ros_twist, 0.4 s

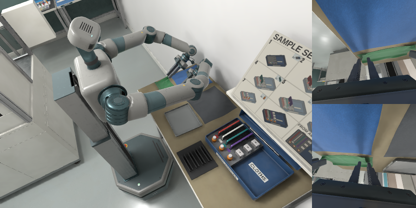R 511 73 42, -75 14 -65, -18 -98 0, 24. L 514 262 41, -79 6 -61, -8 -100 0, 24. Base. Camera 135 -803 1078, 12 63 -77, 90 -40 -18

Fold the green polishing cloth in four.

right_twist: {linear: {x: 0.028, y: 0.002, z: 0.058}, angular: {x: -0.05, y: -0.39, z: 0.09}}
right_gripper: {position: 0.024}
left_twist: {linear: {x: 0.029, y: 0.003, z: 0.056}, angular: {x: -0.02, y: -0.43, z: 0.08}}
left_gripper: {position: 0.024}
cmd_vel: {linear: {x: 0.000, y: 0.000}, angular: {z: 0.000}}
